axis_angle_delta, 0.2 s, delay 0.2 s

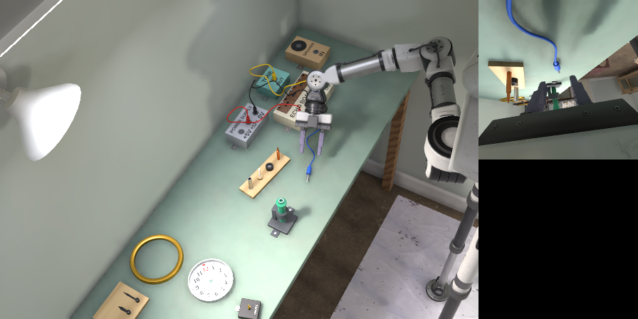R 644 -109 66, -11 72 -69, -99 -16 -1, 45. Base. Camera 288 1021 1669, 28 -52 -81, -93 -35 -10

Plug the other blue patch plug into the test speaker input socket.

position: -0.3 2.7 -3.7; rotation: 0.03 0.07 -1.00 1.2; gripper: 2.9
